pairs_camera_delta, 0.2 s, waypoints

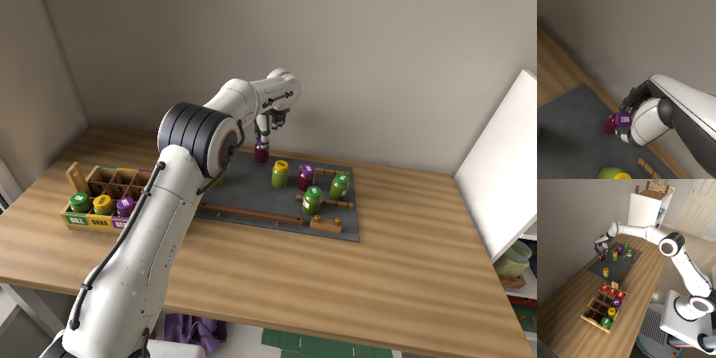R -20 -139 1089, -8 74 67, -12 -67 73, 35, tips 22 37 176, 33 93 178, 9 94 178, -14 57 89, -30 56 81. Base. Camera 743, 7 -74 -67

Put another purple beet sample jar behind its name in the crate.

position x=-1 y=-25 z=-27 rotation rx=+0.0 ry=-0.2 rz=-0.2 grip=-16 thumb thumb_x=+1 thumb_y=+24 thumb_z=-7 index index_x=-1 index_y=-14 index_z=-3 middle middle_x=+0 middle_y=-13 middle_z=-4 ring ring_x=+0 ring_y=+1 ring_z=-4 little little_x=+1 little_y=+1 little_z=-3 | base forward=+0 left=+0 turn_left=+0.0
